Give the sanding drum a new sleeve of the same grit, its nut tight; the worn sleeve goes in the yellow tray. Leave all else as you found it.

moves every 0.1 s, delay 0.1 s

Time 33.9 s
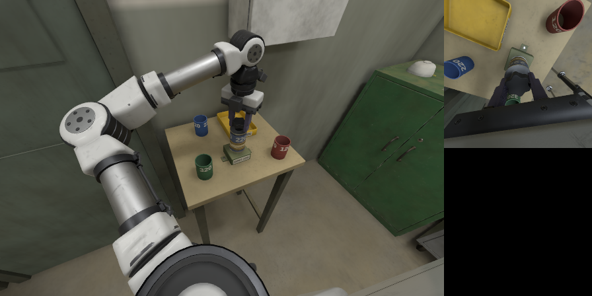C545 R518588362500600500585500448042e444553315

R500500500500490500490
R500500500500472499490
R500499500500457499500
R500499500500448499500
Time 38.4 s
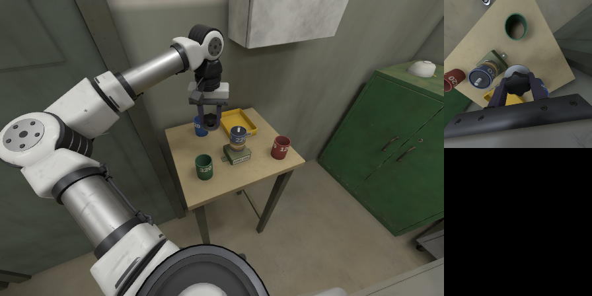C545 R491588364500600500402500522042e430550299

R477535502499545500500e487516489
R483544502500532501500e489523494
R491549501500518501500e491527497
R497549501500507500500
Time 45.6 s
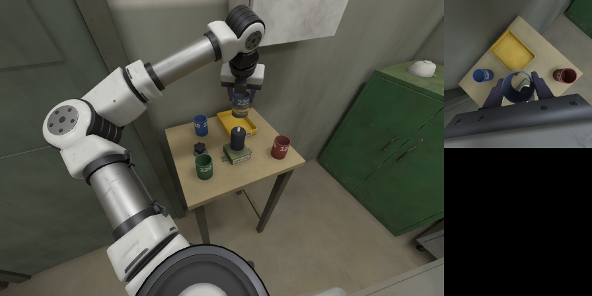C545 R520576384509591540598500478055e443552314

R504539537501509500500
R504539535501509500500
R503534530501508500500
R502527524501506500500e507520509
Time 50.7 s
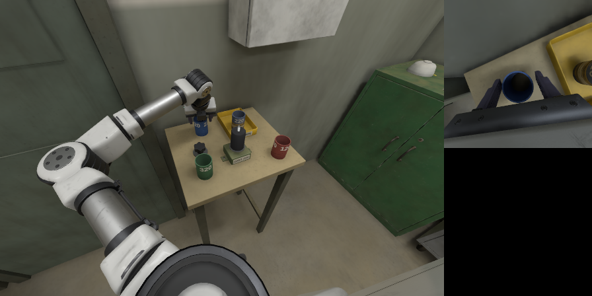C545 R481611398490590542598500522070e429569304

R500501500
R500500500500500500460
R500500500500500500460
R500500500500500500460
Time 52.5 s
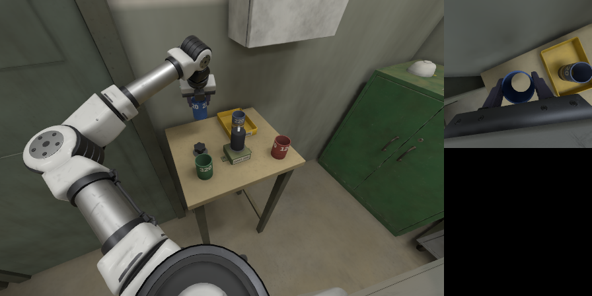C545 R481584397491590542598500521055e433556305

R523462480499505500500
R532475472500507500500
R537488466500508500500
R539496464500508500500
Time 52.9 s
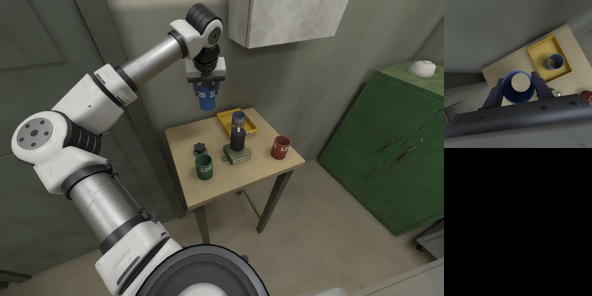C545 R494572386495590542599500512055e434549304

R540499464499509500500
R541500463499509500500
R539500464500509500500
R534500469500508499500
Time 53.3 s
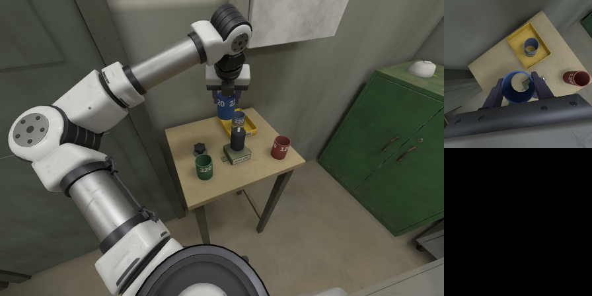C545 R511572371499590543600501499055e436547305

R526500476499506499500
R515500487e504501505
R505500496500501500500
hold
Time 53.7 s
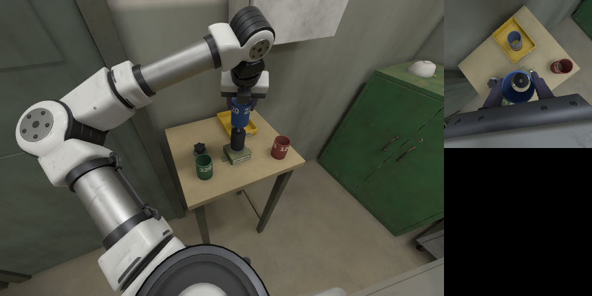C545 R518571364502591542600500494055e438546306

hold
hold
R500512501
R500523501
R499523501
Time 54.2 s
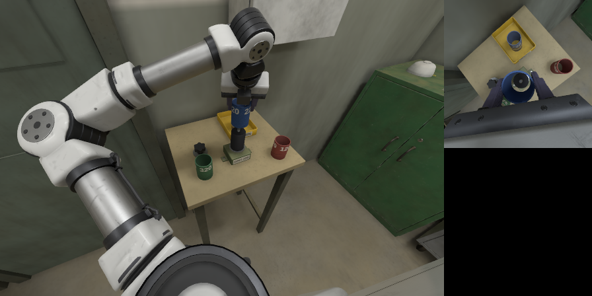C545 R518575365502591542600500494055e437549307

R499516500
R500511500
R500510500
R500506500
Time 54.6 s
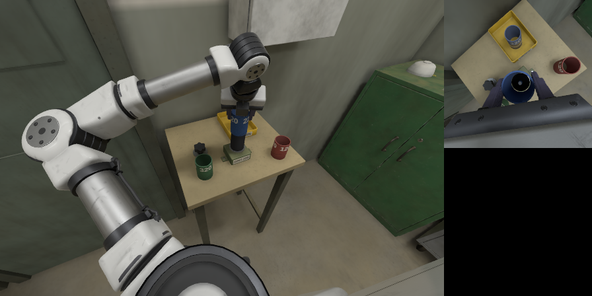C545 R518581365502590542600500494055e436551307

hold
hold
R500510500
R500520500
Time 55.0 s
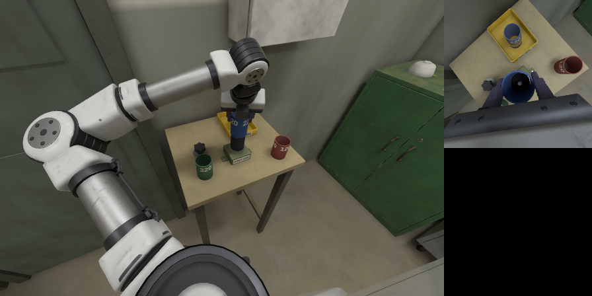C545 R518583365502590543600500494055e435552307

R500526500
R500527500
R500525500
R500521500
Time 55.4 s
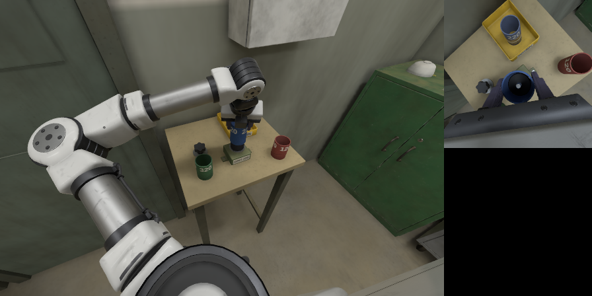C545 R518594365502590543600500494055e434557307

R500515500
R500510500e499507501
Re499506501
R500502500
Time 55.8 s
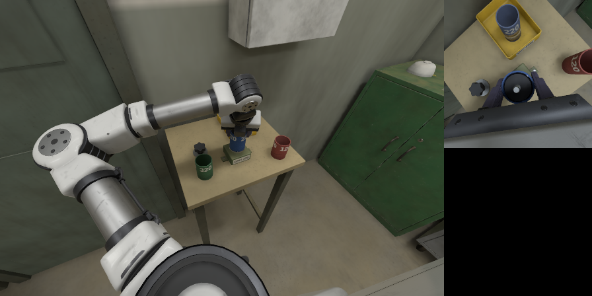C545 R518599365502590543600500494055e433560307

hold
hold
R500502500499500500517
hold
hold
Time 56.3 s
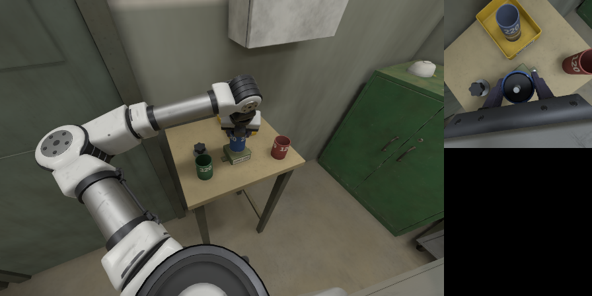C545 R518599365502590543600500494055e433560307

hold
hold
hold
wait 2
R500493500
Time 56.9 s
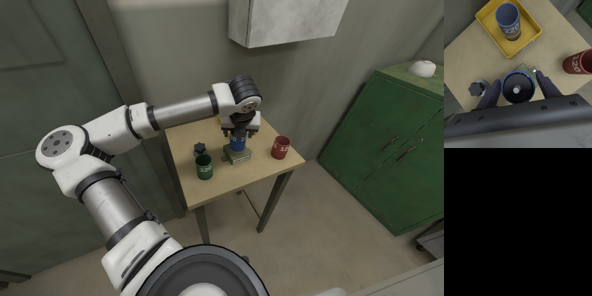C545 R518600365502591542600500494072e433560307

R500482500
R496474500499493497504
R489473500496480491500
R481482500492467486500
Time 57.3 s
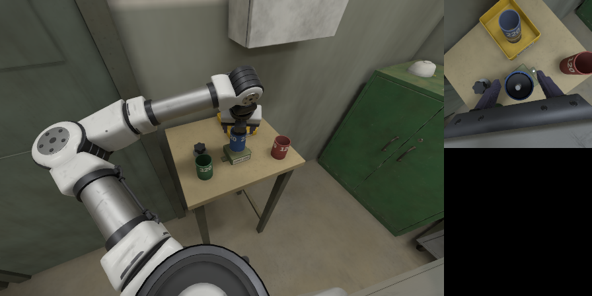C545 R517592365502591541600497502076e434556306

R475496500490457484500
R473505501490451483500
R473509501490449484500
R472509500489448486500
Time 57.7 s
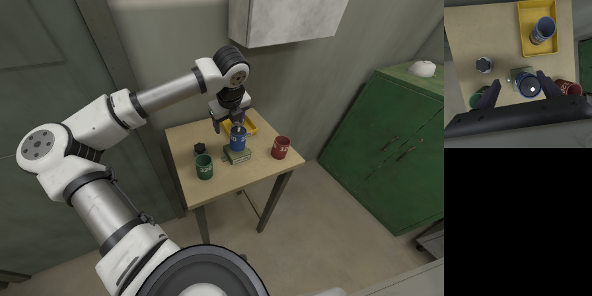C545 R506590365502596529576479562076e430557302

R472509500489448488500e493503492
R472509500490448490500e494502492
R472510500490447492500e495501493
R472513500490447494500e495498492
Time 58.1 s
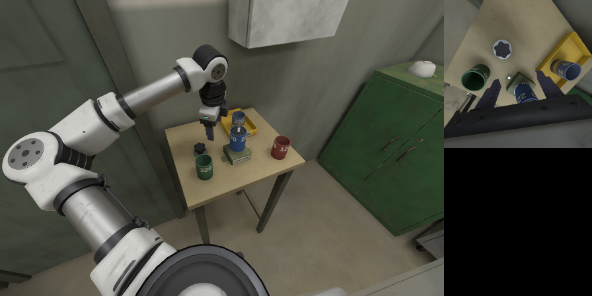C545 R495594365501599515507485599076e427557298

R473520500490447496500e495500493
R476528500492454498500
R483535500495468499500
R491529500497482500500
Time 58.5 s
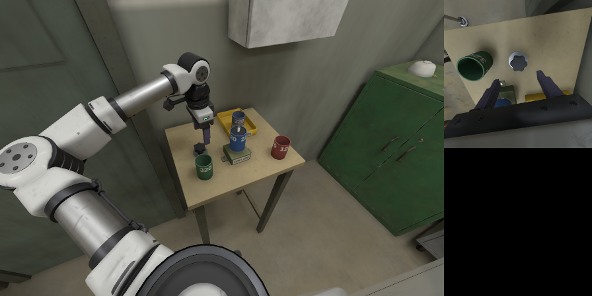C545 R484604364500600502440499580076e425559296

R497515500
hold
hold
hold
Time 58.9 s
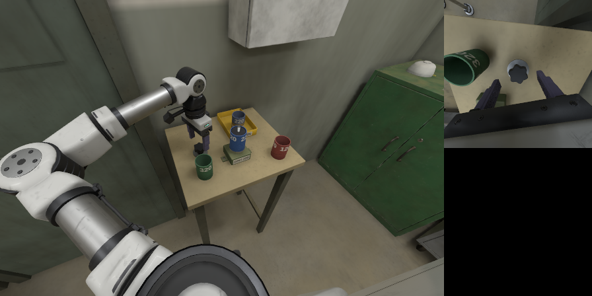C545 R483610364500600500433500574076e425561296

hold
R500511501500500500482
R499522501
R499527500
R500523500
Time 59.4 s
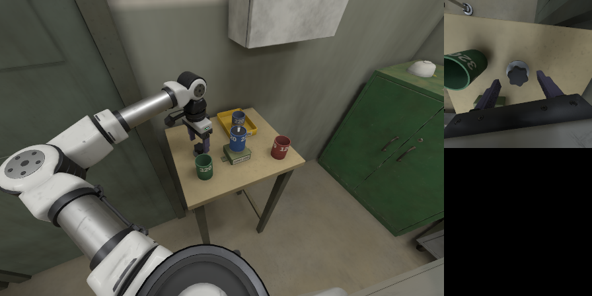C545 R482616365500600500433500574064e424564296

R500515500
hold
hold
R500499500501501500460
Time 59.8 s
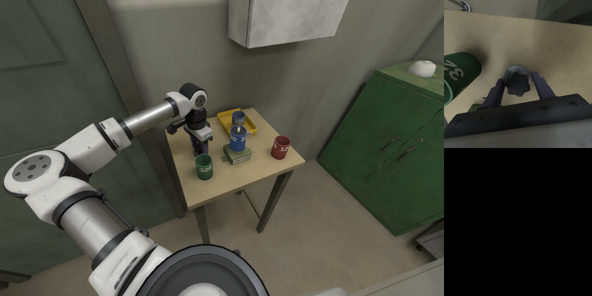C545 R482621365500600500433500574058e424566296

R500500500500501500460
R500500500500500500460
R501500500500500500460
R500500500500500500490
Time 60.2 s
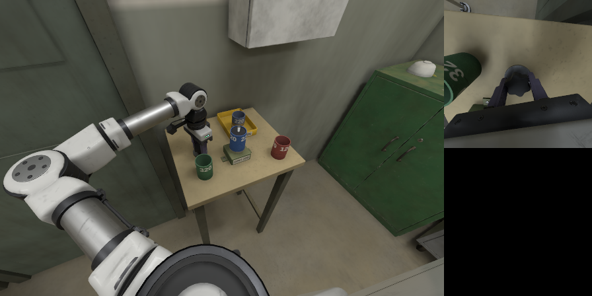C545 R482621365500600500433500574042e424566296

R500500500500500500490
R500500500500500500490
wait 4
R500484500
R500468500
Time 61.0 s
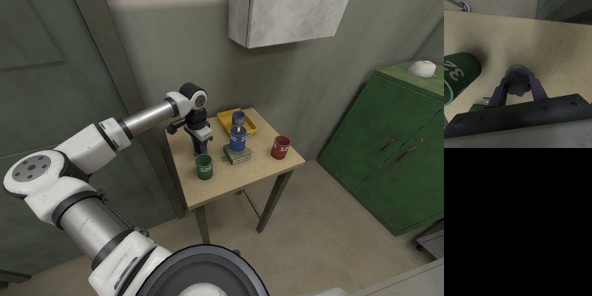C545 R483619364500600500433500575042e424565296

R500454500
R501449499500499500500
R503446499500495500500
R506447499500489500500
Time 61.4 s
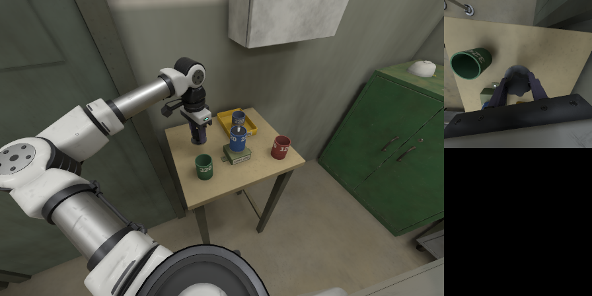C545 R483598364500600500431500572042e426554295

R514455499500473500500
R523466498500457500500
R528478497500448499500
R529488497500446499500e516476505
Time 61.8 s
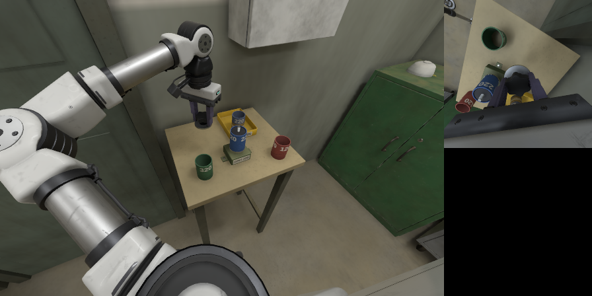C545 R491583364500600500403500526042e433541297

R528494497500445499500e514490511
R529497498500445499500e513496513
R529499498500445499500e513499514
R529499497500445500500e513500515
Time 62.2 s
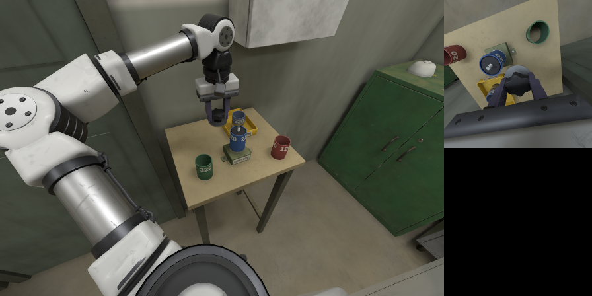C545 R503581363500600500415500448042e439537302

R529499497500445500500e514498514
R528498497501447499500e514500514
R524498498501454499500e513498511
R518499498500463499500e511493506
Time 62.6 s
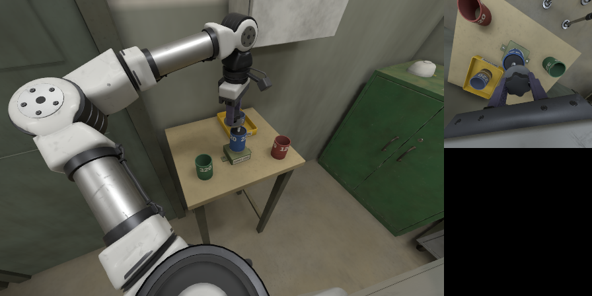C545 R515581362500600501473501404042e444537308

R510499499500479500500e507493502
R503499499500492500500
R501500500
hold
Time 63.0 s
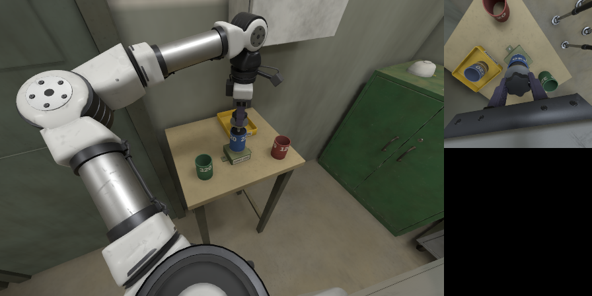C545 R518580362500600500492500400042e446535308

R500500500
hold
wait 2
R500507500
R501514500
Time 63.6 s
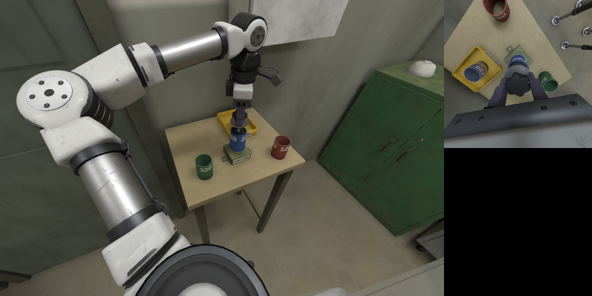C545 R518581362500600500492500400042e446536308

R501515500
R500511500
R500509500
R500508500
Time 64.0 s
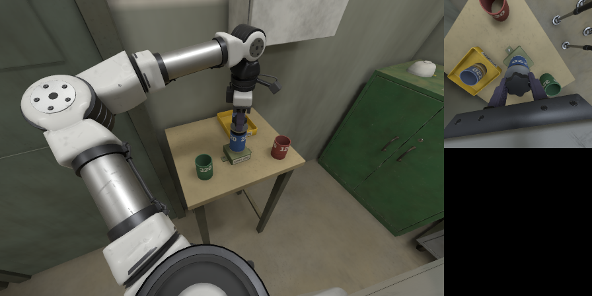C545 R518587362500600500492500400042e445538309

R500505500
hold
hold
R500502500500518500500
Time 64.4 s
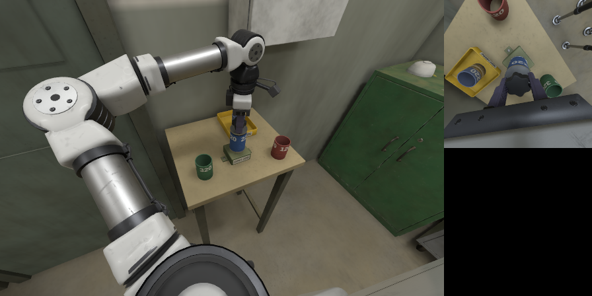C545 R518588362500600500492500400042e445538309

R500502500500538501500
R500502500500550501500
R500502500500554501500
R500502501500557501500e499521509
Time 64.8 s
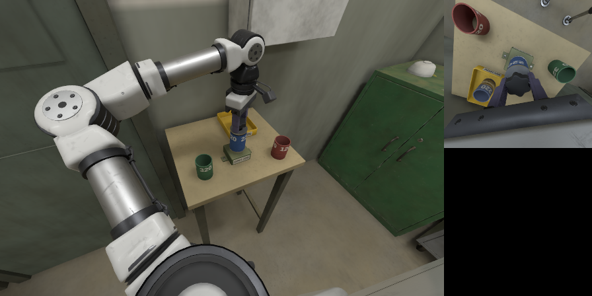C545 R518588362500600500434500425042e444544312

R500501501500558501500
R500501501500557501500e501510505
R500501501500557501500e501502502
R500501501500557501500e501500501
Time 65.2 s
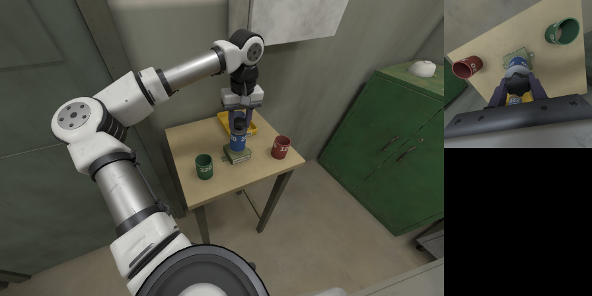C545 R518588362501600500400501499042e444549314

R501501501501558501500e501497500
R501501501501558501500
R501501501501558501500e501500501
R501501501501557501500e501498500
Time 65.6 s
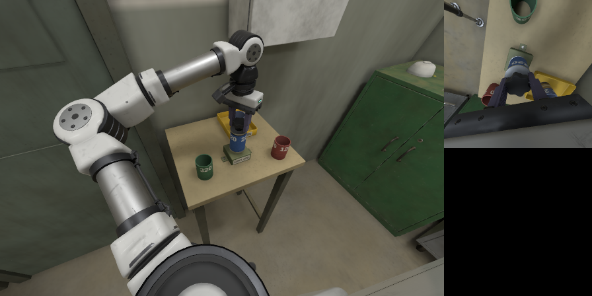C545 R518588362501600499432501573042e444550314

R501501501501557501500e501499500
R501501501501558501500e501496499
R501501501501558501500
R501501501502557501500e500497499
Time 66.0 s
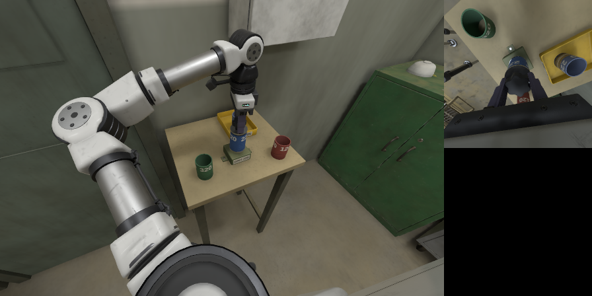C545 R517588362500600499508501600042e444550314

R502501500502557501500e500498499
R502501500501558501500e500502501
R502501500501558500500e500500500
R501501500501557500500
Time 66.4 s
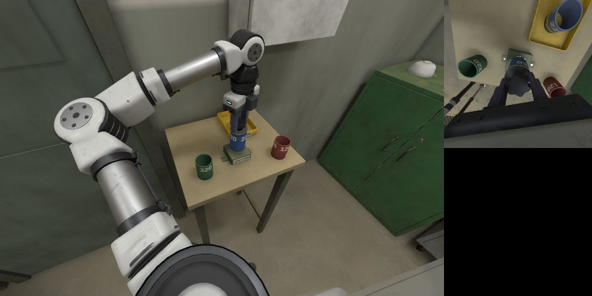C545 R518588362500600499579501561042e444549314

R501501500501557500500e499497498
R501501500501558500500e500498499
R501501499500557500500e500503501
R501501499500552500500e500498499
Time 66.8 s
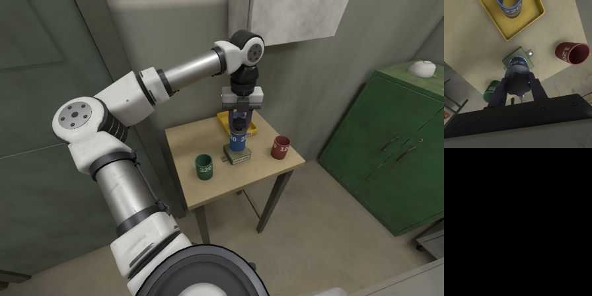C545 R518588362500600500598500483042e444550314

R501501499500545500500
R501501499500528500500
hold
hold
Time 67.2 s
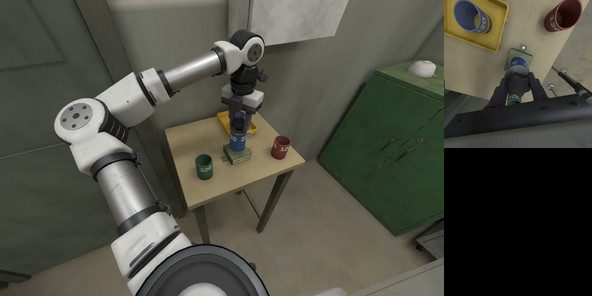C545 R518588362500600500582500443042e444550314

hold
R500501500500500500515
hold
hold
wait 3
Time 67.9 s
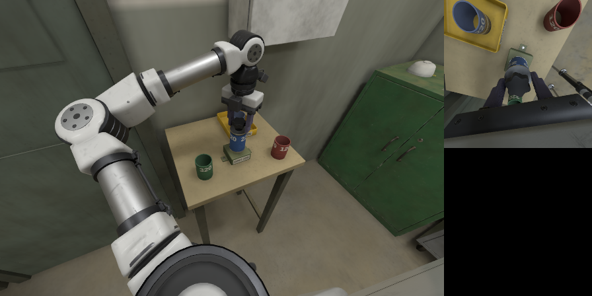C545 R518589362500600500582500443057e444550314

R500500500501490500500
R500500500501472500500
R500499499500457500500
R500499499500448500500e501482493
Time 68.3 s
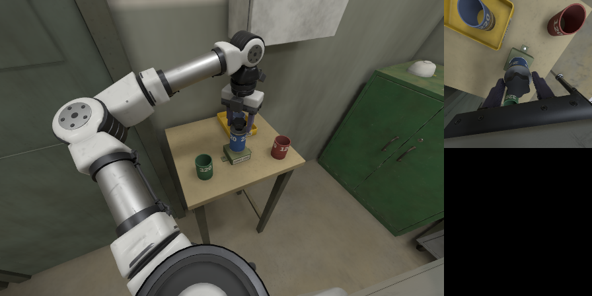C545 R518589362500600500594500467057e444547313

R500500500500445499500
R500500500500444499500
R500500501500443499500e501493497
R500500501500443499500e501496498
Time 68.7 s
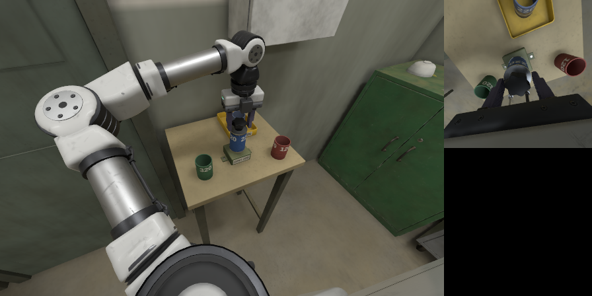C545 R518589362500600500589500545057e445541310

R500500500500443499500e500503501
R499500500500443500500
R500500500500444500500e500500501
R500500500500444500500e500499500
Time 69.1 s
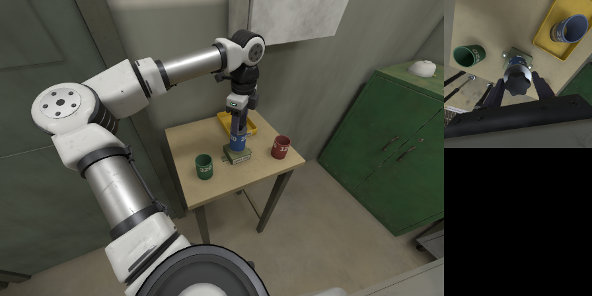C545 R518588362500600500527500596057e445540310

R501500500500443499500e499504501
R500500500501443499500e499500499
R500500500501444500500e499503501
R499500499500444500500e500499500
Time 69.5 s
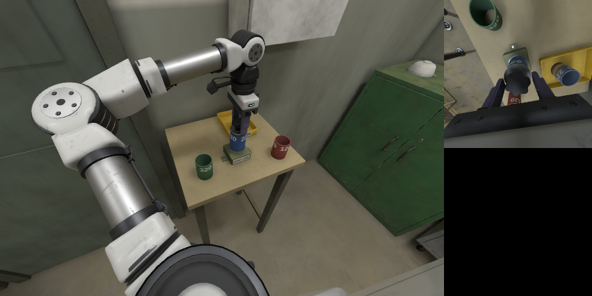C545 R518588362500600500447500585057e444541310

R500500500500443499500e500498499
R500500500500443499500e500499499
R500500500500443500500e500501500
R500500500500443500500e500501501
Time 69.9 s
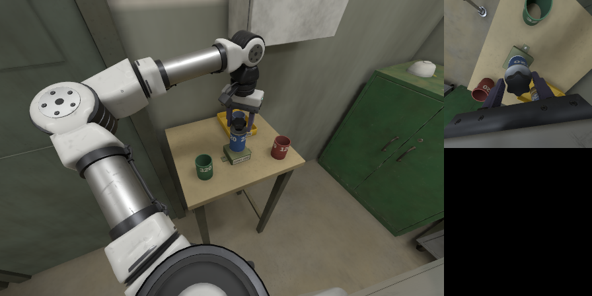C545 R518588362500600500402500518057e445541310

R500500500500444500500e500500500
R500500500500444499500e500501500
R500500500501443499500e500501500
R500500500500443500500e500501501
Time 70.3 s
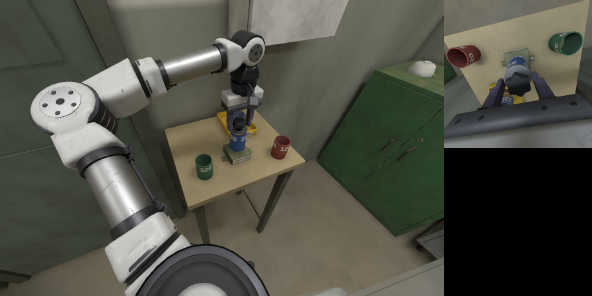C545 R518588362500600500420500440057e444541310

R500500500500446500500e501496499
R500500500500450500500e500501501
R500500500500463500500e499505502
R500500500500482500500
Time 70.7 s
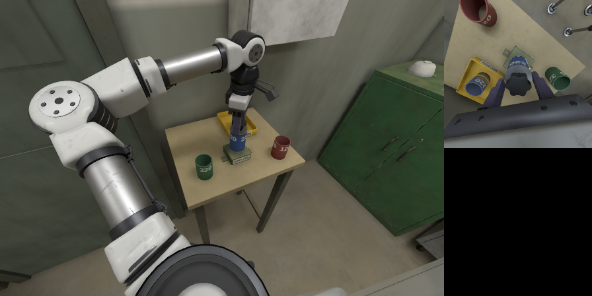C545 R518588362500600500484500401057e444542311

hold
hold
R500500500500501500460
R500500500500501500460
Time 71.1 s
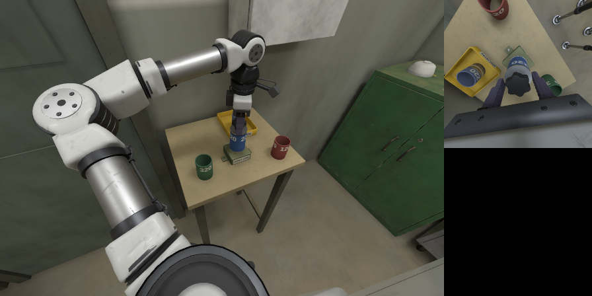C545 R518588362500600500492500400057e444541311

R500500500500500500460
hold
R500500500500500500460
R500500500500500500490
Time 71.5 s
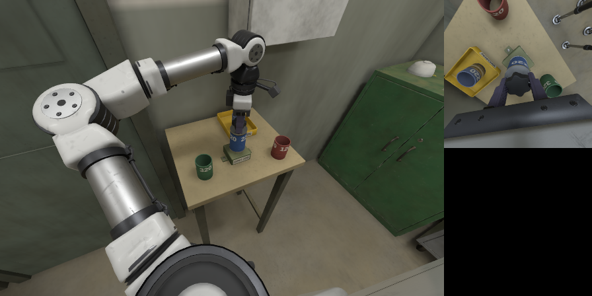C545 R518588362500600500492500400042e444541311

R500500500500510500490
R500500500500528500490
R500500500500543500500
R500500500500551500500
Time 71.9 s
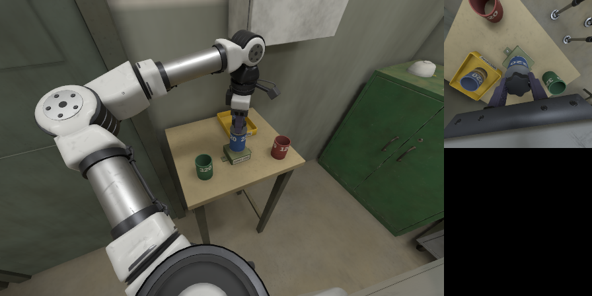C545 R518588362500600500466500406042e444544312

R500500500500555500500e499520508
R500500501500557501500e500513506
R500500501500557501500e501502502
R500500501500557501500
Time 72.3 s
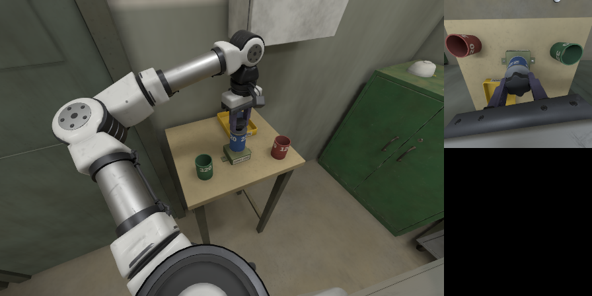C545 R518589362500600500409500459042e444550314

R500500501500557501500e502497500
R500500501500556501500
R501501501500556502500e502494499
R501501501500557502500e501495499
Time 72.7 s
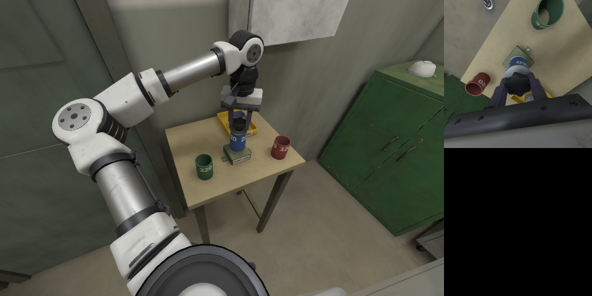C545 R518588362501600500408501540042e443550314

R501501501501557502500
R501501501501557502500e501497500
R501501501501557501500
R501501501501557501500e501495499
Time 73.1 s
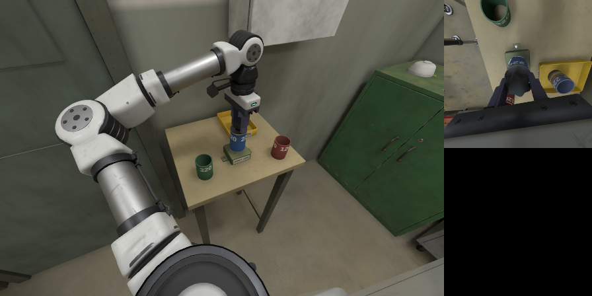C545 R518589362501600499468501595042e444550314

R501501501501557501500e501496499
R501501500501557501500e501496499
R501501500501557501500e501496499
R501501500501557501500
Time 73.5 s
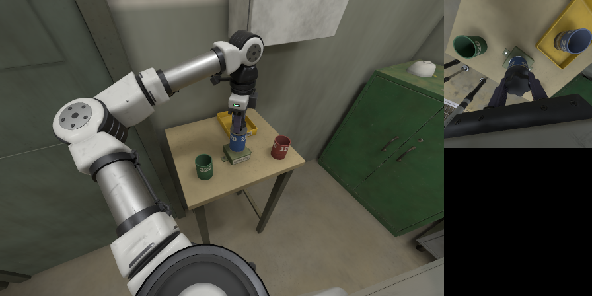C545 R518589362500600499548501588042e444549314

R501501500501557501500e500500500
R501501500501557500500e499499499
R501501500501556500500e500498499
R501501500501557500500e500498499
